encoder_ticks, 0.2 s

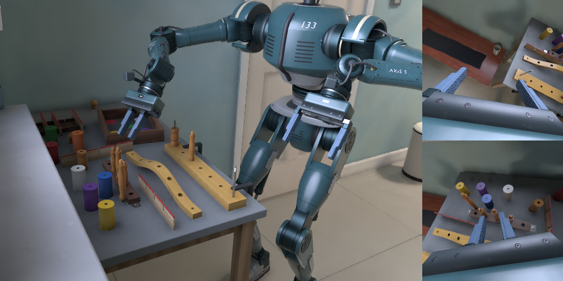R joints 78 36 -87 88 45 -55 -124, 651 -152 142, 69 11 -72, 15 -99 -1, 29. L joints 74 77 -74 131 55 -70 -122, 462 296 203, 63 -1 -78, -1 -100 0, 110. Torso joints 358. Base. Camera 1257 698 586, -68 -61 -41, -68 73 5
2933,2460,1058,3045,2564,1421,633,29,2887,2924,1202,3541,2669,1257,662,110,358,0,0,2048

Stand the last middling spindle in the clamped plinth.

2924,2445,1054,3006,2563,1448,613,29,2887,2924,1202,3541,2668,1257,662,110,358,0,0,2048
